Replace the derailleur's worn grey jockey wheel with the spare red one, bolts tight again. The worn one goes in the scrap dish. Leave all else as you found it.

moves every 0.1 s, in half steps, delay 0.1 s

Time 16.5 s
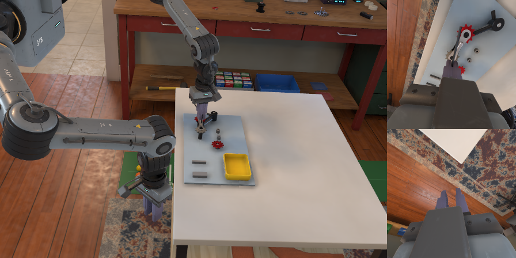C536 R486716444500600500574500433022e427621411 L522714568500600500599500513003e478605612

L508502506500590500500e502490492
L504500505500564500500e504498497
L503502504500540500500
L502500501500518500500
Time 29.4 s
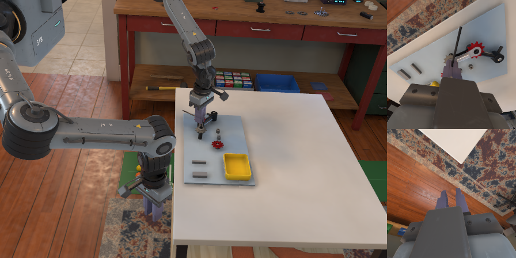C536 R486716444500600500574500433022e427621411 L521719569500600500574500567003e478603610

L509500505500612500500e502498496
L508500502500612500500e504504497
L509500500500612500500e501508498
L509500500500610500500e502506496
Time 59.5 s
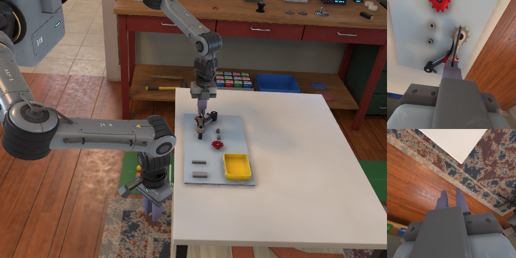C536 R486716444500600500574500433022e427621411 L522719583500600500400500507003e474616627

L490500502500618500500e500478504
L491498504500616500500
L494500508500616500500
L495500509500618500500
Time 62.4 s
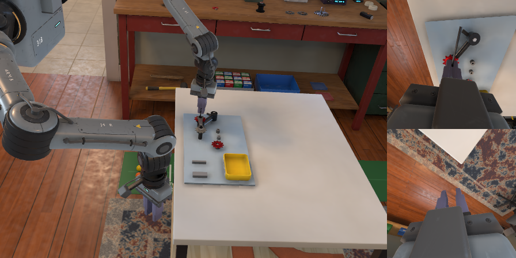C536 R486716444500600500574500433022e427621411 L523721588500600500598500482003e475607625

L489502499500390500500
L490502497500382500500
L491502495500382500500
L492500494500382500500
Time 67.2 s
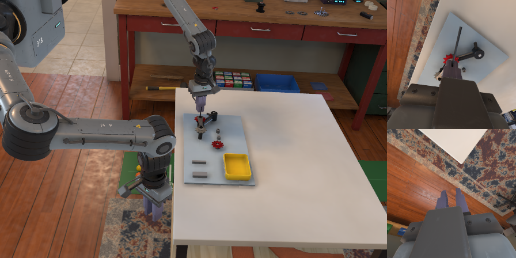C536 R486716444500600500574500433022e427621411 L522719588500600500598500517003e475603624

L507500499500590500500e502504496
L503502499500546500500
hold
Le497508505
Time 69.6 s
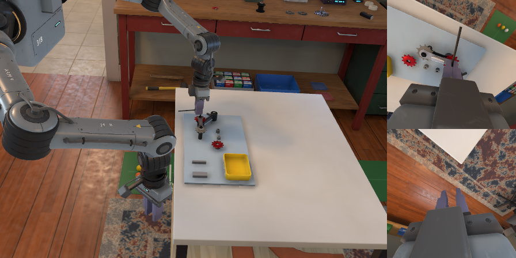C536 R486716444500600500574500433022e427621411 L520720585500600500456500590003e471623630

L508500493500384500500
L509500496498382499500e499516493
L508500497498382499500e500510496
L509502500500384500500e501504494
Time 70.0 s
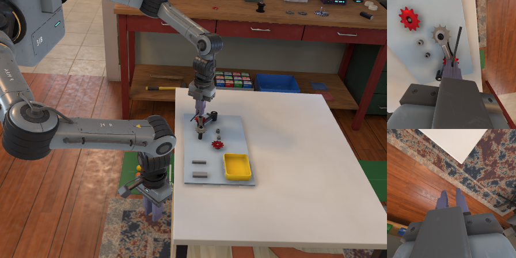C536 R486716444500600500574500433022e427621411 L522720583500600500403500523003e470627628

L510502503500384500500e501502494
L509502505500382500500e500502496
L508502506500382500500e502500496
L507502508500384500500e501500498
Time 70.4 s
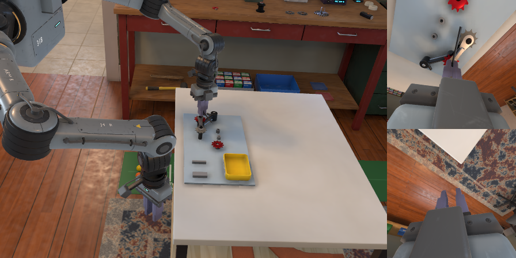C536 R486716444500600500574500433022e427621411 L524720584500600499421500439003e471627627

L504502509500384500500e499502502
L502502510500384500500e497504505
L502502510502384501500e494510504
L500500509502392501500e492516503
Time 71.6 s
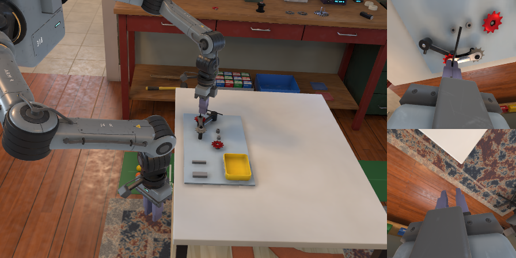C536 R486716444500600500574500433022e427621411 L524719584500600500440500420003e472621627

L491500495500618500500
L490500497500616500500
L492498498500616500500
L491500500500618500500
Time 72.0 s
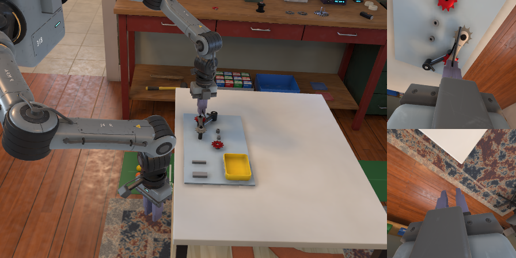C536 R486716444500600500574500433022e427621411 L522719583500600500400500496003e473616627

L492500503500618500500
L490500506500616500500
L493500505500616500500
L495500509500618500500
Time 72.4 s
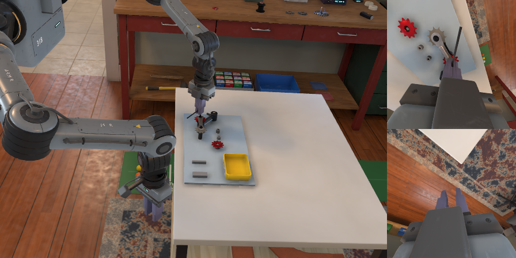C536 R486716444500600500574500433022e427621411 L520719584500600500434500575003e474611627

L497500510500618500500e506466492
L497498510500618500500
L502498510500618500500
L503500508500616500500
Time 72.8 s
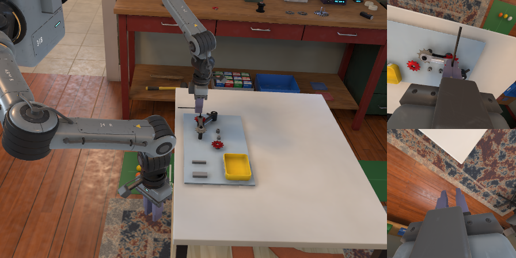C536 R486716444500600500574500433022e427621411 L520719586500600500506500600003e475606626

L505500507500614500500e504488493
L507500508500612500500e502500501
L508500506500612500500e499504502
L507500504500612500500e502506501
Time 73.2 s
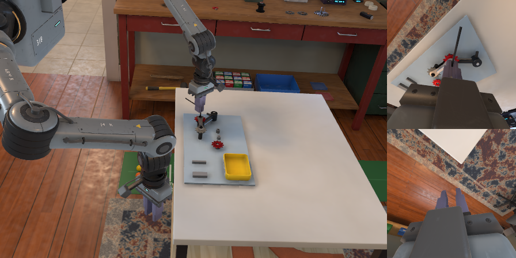C536 R486716444500600500574500433022e427621411 L521719588500600500586500551003e475603624

L510498503500612500500e502500496
L511500501500610500500e500504496
L507500499500578500500e502504496
L503502499500534500500
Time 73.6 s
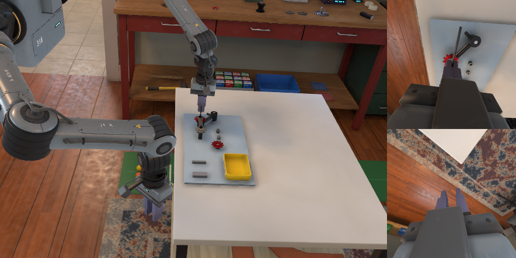C536 R486716444500600500574500433022e427621411 L523719588500600500596500474003e476603624

L500502500
hold
L500502500500498500500
L498506499500496500500
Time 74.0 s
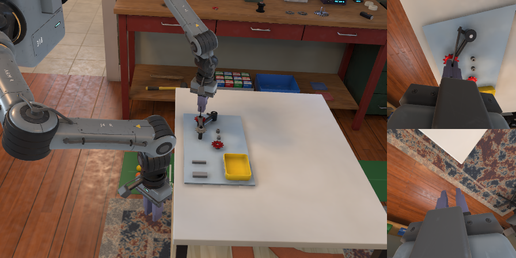C536 R486716444500600500574500433022e427621411 L523719588500600500594500466003e476604624

L498508499500488500500
L499506502500478500500
L497506501500480500500
hold
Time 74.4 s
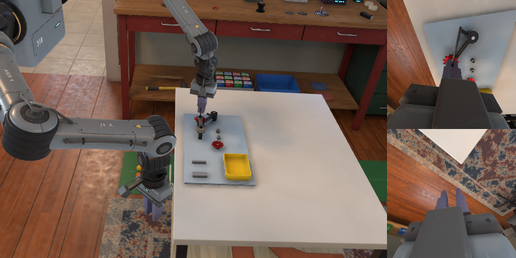C536 R486716444500600500574500433022e427621411 L523720588500600500597500475003e476605624

L500502500
hold
L500502500500498500500
L497502501500466500500
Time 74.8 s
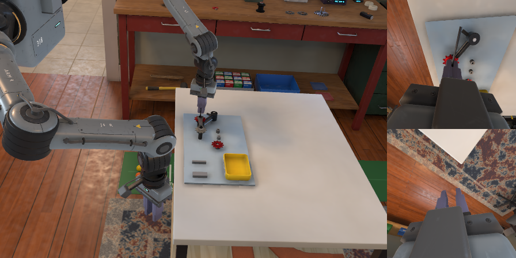C536 R486716444500600500574500433022e427621411 L523720588500600500598500479003e475605624

L493502501500424500500
L491502500500398500500
L490502497500390500500
L491502495499390502500
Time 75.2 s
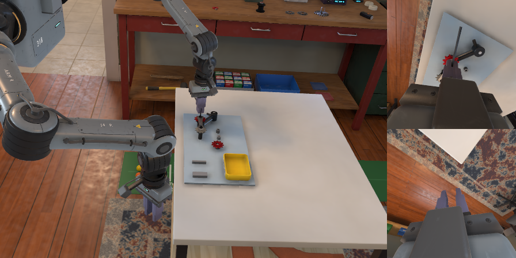C536 R486716444500600500574500433022e427621411 L521720588500600500593500536003e474609627

L492502494499390502500
L495502493500390500500
L496502491500390500500
L498502490500390500500
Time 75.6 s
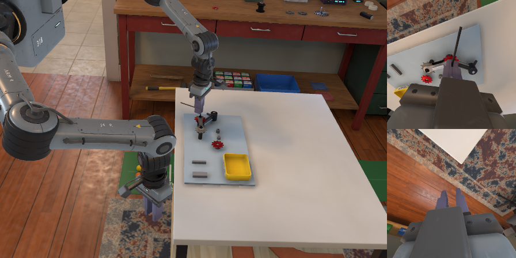C536 R486716444500600500574500433022e427621411 L520720586500600500526500597003e472616630

L498500490500390500500
L500502491500390500500
L503502490498390499500
L506500492498390499500e499518493
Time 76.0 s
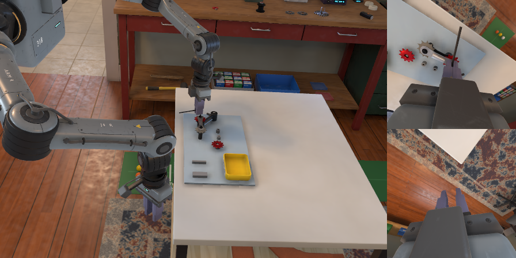C536 R487716444500600500574500433022e427621411 L520720584500600500446500584003e471622630

L505500494499390502500
L507502495499390502500
L508502497500390500500
L509502500500390500500
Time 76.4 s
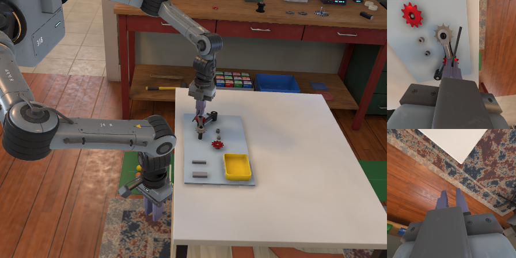C536 R487716444500600500574500433022e427621411 L522720583500600500401500516003e471626628

L509502500500390500500e502502492
L508502502500392500500e503496495
L507502504501392498500e501498498
L506502505501390498500e497506501
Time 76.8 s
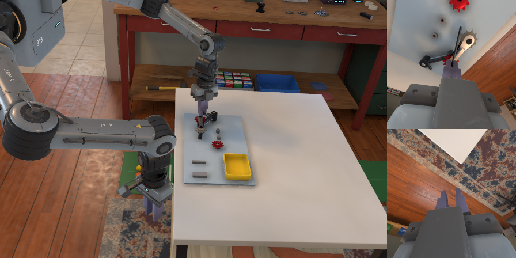C536 R487716444500600500574500433022e427621411 L524720584500600500421500438003e471627627

L505502507500390500500e497504501
L504502509500390500500e496504503
L502502510500390500500e497500505
L499502511500390500500e495500509
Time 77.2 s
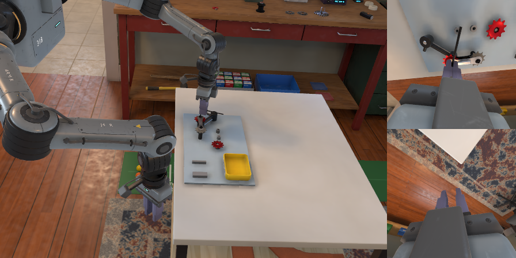C536 R486716444500600500574500433022e427621411 L525720585500600500493500400003e470627627

L497502510500392500500e494508508
L498502508500424500500
L498502504500468500500
hold
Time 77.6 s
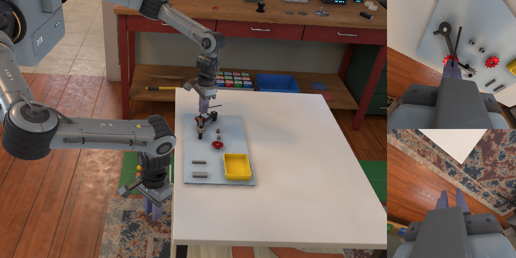C536 R486716444500600500574500433022e427621411 L525720587500600499545500411003e470628628

hold
L500494500500510500500
L501484498500518500500
L501476498500514500500
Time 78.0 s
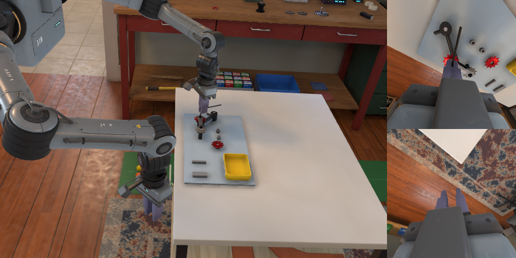C536 R486716444500600500574500433022e427621411 L525719587500600500540500409003e470628629

L500474500e505478507
L500472500500504500500e504476509
L500472500e506476505
L500484500
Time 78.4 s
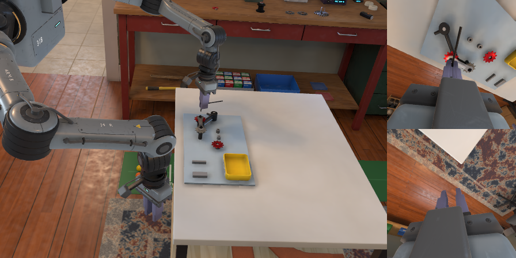C536 R486716444500600500574500433022e427621411 L525713587500600500537500407003e471623630

hold
L500500500
hold
B500500501
B500501506
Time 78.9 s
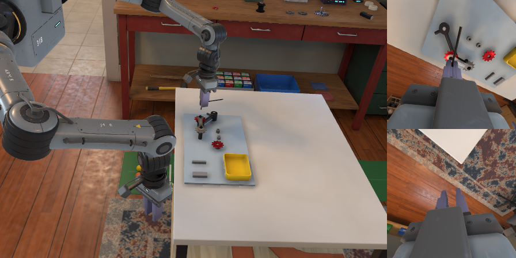C536 R487716444500600500574500433022e427621411 L525712587500600500537500407003e471622631

B501503516
B501505528
B502507539
B502509549
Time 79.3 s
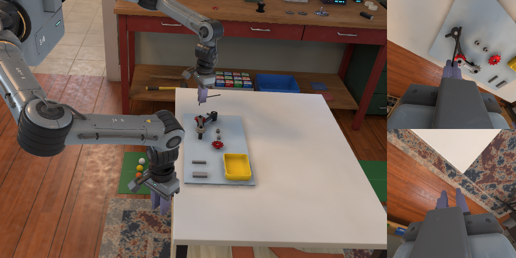C536 R493716452500600500578500437022e433621415 L522712597500600500543500410003e467622636

L499500502 B501510558
B500511565
B500512571
B501513574
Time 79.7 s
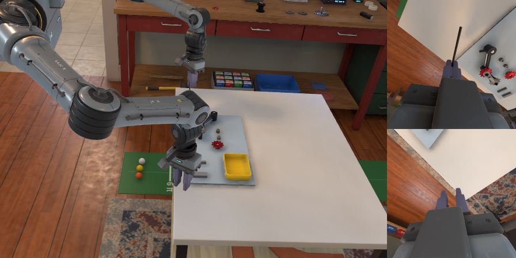C536 R510716484500600500589500455022e461621436 L508712632500600500561500421003e444623659

B502514577
B503514577
B503514576
B502513572
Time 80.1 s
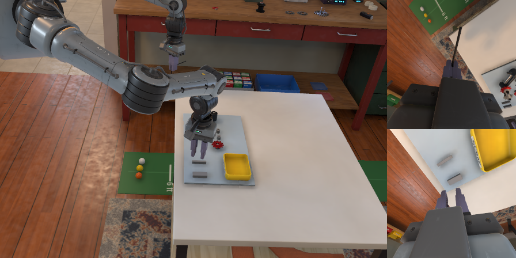C536 R521716523500600500597500477022e485621465 L485712666500600500578500437003e416623678

B502512568
B502510561
B502509553
B502508544
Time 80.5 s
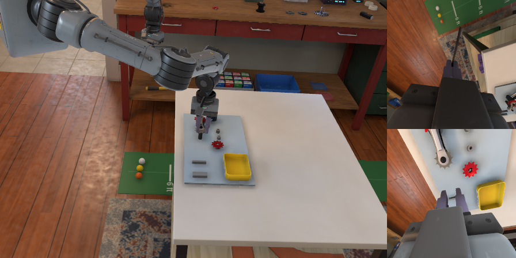C536 R523716555500600500600500496022e499621492 L460712689500600500588499453003e391623688

B501506533
B501504522
B500502511
hold
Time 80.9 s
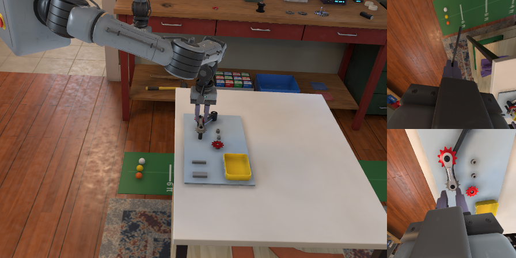C536 R522716568500600500600500503022e502621502 L450712697500600500591500459003e381623690

hold
hold
hold
hold
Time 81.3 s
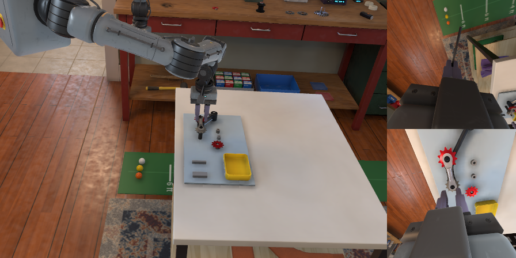C536 R522716568500600500600500503022e502621503 L450712696500600500591500459003e381623690

hold
R501508498500500500495
R504516497
R504528497
R503536499
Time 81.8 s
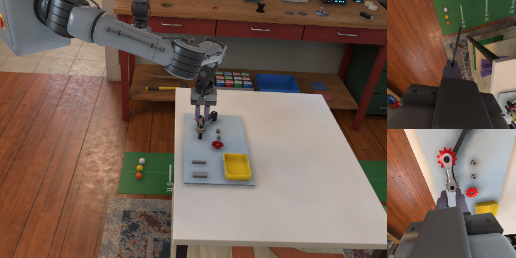C536 R523718567500600500600500503017e502622503 L450712697500600500591500460003e380622690

R501532498
R501524498
R502512501
hold
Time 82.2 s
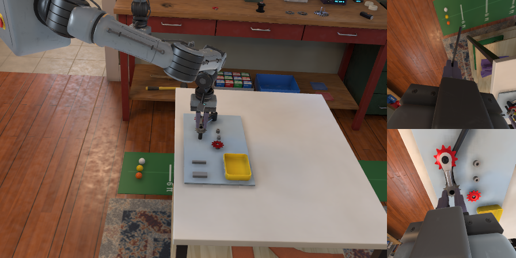C536 R523724567500600500600500503017e502625504 L450712697500600500591500460003e380622690

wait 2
R501500498500500500483
hold
R500500500
hold
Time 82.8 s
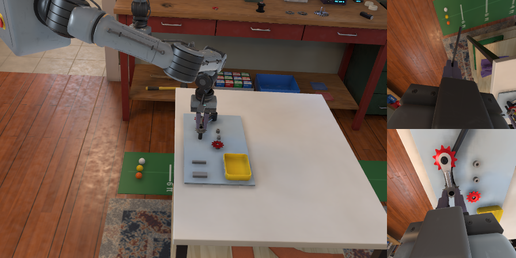C536 R523725567500600500600500503017e502625504 L450712697500600500591500460003e380623690

hold
hold
R500498500
R500492500
